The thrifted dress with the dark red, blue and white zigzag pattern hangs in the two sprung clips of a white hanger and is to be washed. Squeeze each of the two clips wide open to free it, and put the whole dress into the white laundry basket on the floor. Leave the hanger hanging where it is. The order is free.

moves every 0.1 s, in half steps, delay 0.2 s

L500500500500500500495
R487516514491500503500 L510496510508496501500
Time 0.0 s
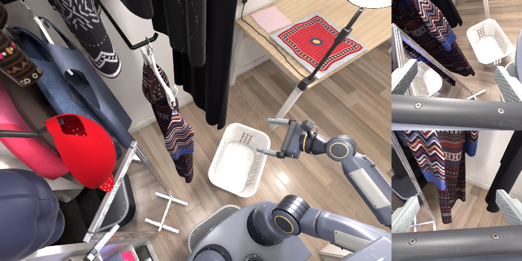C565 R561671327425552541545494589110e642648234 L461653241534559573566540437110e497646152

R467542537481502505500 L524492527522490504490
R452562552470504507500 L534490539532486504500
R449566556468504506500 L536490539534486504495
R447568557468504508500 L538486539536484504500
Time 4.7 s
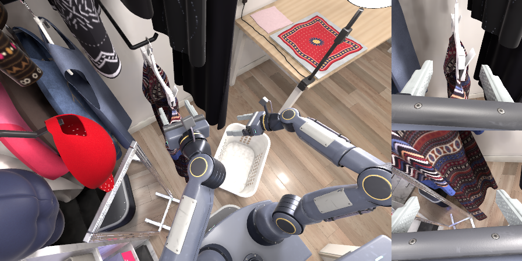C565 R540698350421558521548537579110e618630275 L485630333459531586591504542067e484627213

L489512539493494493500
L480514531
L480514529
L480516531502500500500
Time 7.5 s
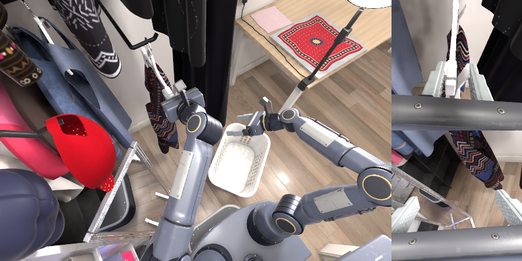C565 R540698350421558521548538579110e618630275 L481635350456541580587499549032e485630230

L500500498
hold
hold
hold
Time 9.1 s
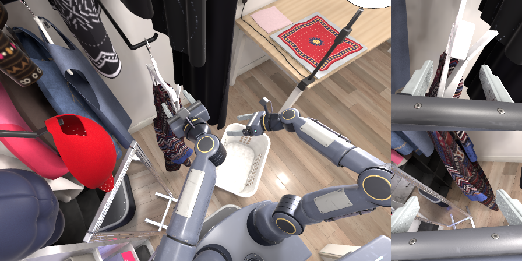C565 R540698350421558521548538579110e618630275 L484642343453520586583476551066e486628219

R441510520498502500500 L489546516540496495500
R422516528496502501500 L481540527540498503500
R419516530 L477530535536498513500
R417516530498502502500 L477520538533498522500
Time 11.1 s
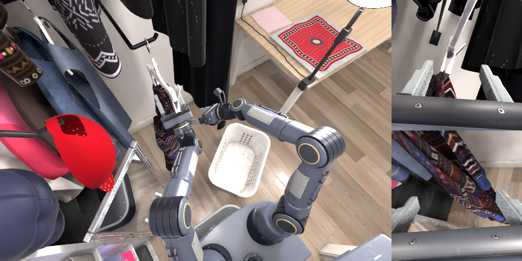C565 R499707366422559521551542575110e585633300 L472656364458449575591477535066e486643256

hold
hold
R469504504
R437510511 L498496498
R418514514e429520520 L491492504496494509500
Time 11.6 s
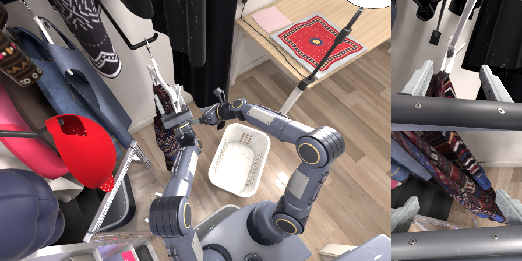C565 R499707366422559521551542575110e584633300 L472657364458449575591477535066e486643256

R422512514500502500500e430522518 L486486510490488521500
R426510515e434524516 L486480512487484526500
R430508516e442528518 L485478514487484524500
R432510516 L484476521491488519500
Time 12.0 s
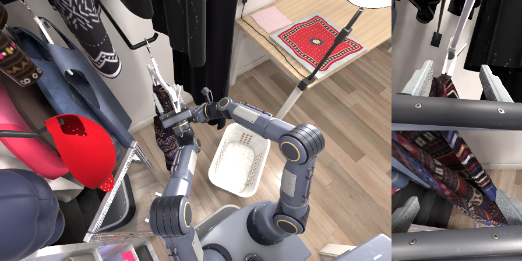C565 R483710369422559520551542575110e570638304 L470655366459448575591487541066e487643257

R432510516 L481474527494492511500
R434510516 L480470529497496506500
R437508513 L483470527
R460504507 L491480517
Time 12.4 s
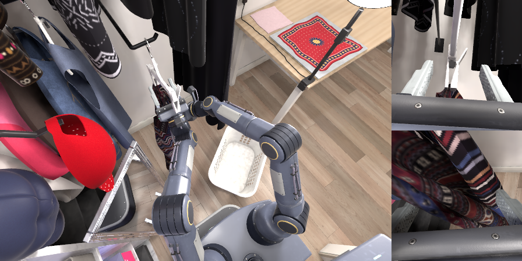C565 R468712373422559521552542574110e559644307 L467650371459448575588500548066e487644258

hold
hold
R502498498500500500460
R500500498500500500460
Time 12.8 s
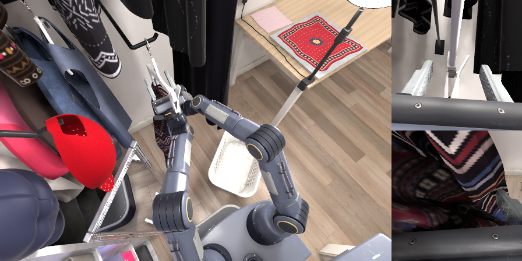C565 R461714375422559521552542575110e554647308 L465647375459448575588501548066e487645259

R500500498500500500460
R502498498500500500460
R502498498500500500490
R500498498500500500490
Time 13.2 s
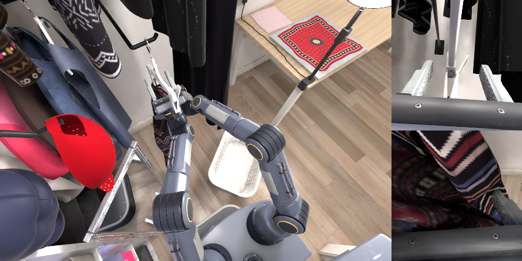C565 R461714375422559521552542574085e554647308 L465647375459448575588501548066e487645259

R500498498500500500490
R500498498500500500490
R501498496500500500490
R501498496502500500490
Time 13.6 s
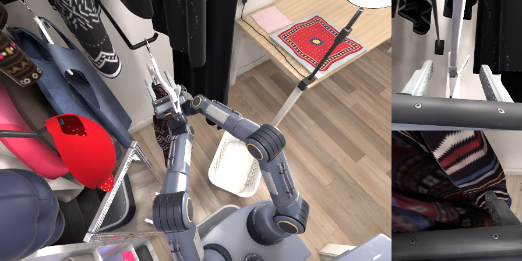C565 R461714375422559521552542574082e554647308 L465647375459448575588501548066e487645259

R502498498502500500490
R502498498500500500490
R500498498500500500490
R500498498500500500490
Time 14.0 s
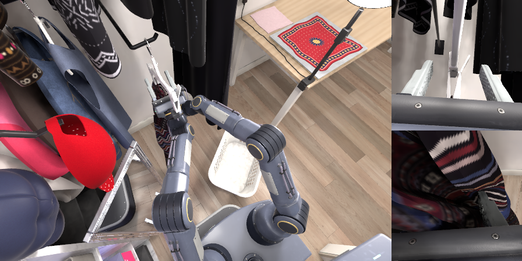C565 R462714375422559521552542575072e554647308 L465647375459448575588501548066e487645259

R500498498500500500490
R500498498500500500490
R500500498500500500490
R500500498500500500490
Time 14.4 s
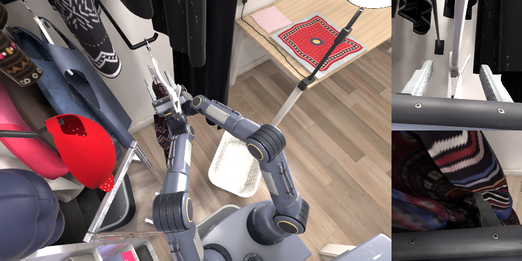C565 R462713375422559521552542575050e554647308 L465647375459448575588501548066e487645259

R500498498500500500490
R500498498500500500490
R502498498500500500490
R502498498500500500490
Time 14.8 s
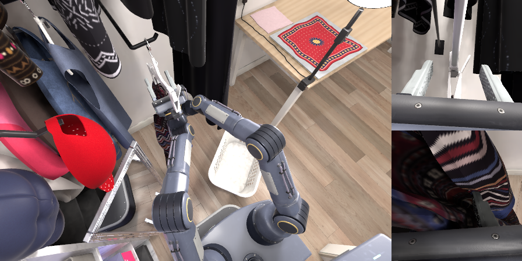C565 R461714375422559521552542575050e554647308 L465647375459448575588501548066e487645259

R501498496500500500490
R501498496500500500490
R500498498500500500490
R500498498500500500490
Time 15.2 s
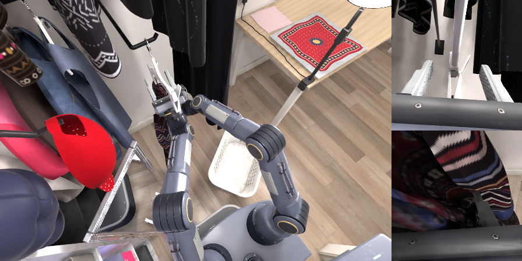C565 R461714375422559521552542574040e554647308 L465647375459448575588501548066e487645259

R500498498500500500490
R500498498500500500490
R502498498502500500490
R502498498502500500490
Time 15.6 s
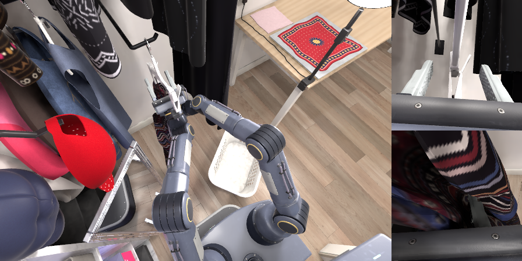C565 R461714375422559521552542574030e554647308 L465647375459448575588501548066e487645259

R500498498500500500500
R500498498500500500490
R500500498500500500490
R500498498500500500490
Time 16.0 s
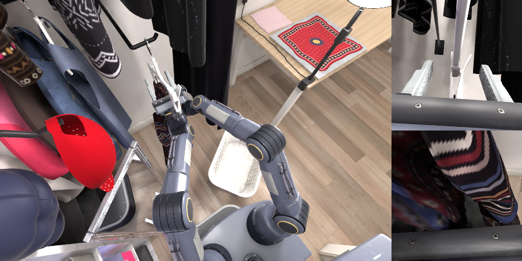C565 R461713375422559521552542575021e554647308 L465647375459448575588501548066e487645259

R500498498
R501498496500500500491
R503500496500500500494
R500498498500500500494
